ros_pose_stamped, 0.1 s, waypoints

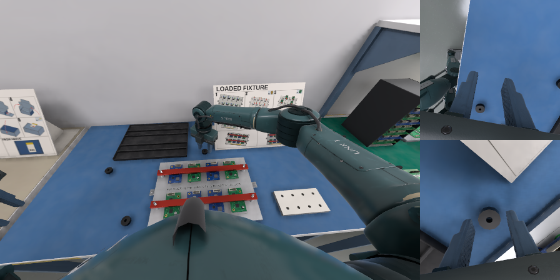R 545 -28 34, 0 -1 -100, -59 -81 1, 42. L 262 447 188, 0 0 -100, 100 -2 0, 32. Base. Camera 110 -8 536, 70 -7 -72, -10 -99 0
right_pose: {position: {x: 0.5447, y: -0.0280, z: 0.0339}, orientation: {x: 0.950, y: -0.312, z: 0.004, w: 0.005}}
right_gripper: {position: 0.0416}
left_pose: {position: {x: 0.2623, y: 0.4470, z: 0.1882}, orientation: {x: -0.713, y: -0.701, z: 0.001, w: 0.002}}
left_gripper: {position: 0.0316}
base: {forward: 0.0000, left: 0.0000, turn_left: 0.000}

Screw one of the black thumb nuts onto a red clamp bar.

right_pose: {position: {x: 0.5448, y: -0.0270, z: 0.0299}, orientation: {x: 0.957, y: -0.290, z: 0.003, w: 0.005}}
left_pose: {position: {x: 0.2621, y: 0.4468, z: 0.1883}, orientation: {x: -0.717, y: -0.697, z: 0.002, w: 0.003}}
base: {forward: -0.0002, left: 0.0003, turn_left: 0.000}
